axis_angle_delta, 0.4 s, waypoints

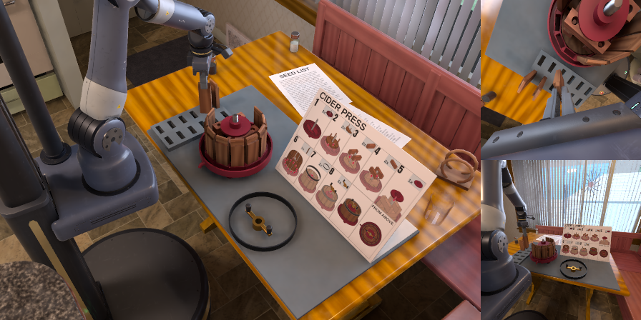R 437 175 957, -1 0 -100, -54 -84 0, 7. Base. Camera -15 -916 1862, 32 60 -73, 88 -48 0

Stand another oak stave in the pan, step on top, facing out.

position: 1.7 -5.7 -0.5; rotation: 0.00 -0.01 1.00 31.5; gripper: 0.0
base: 0.0 0.0 0.0
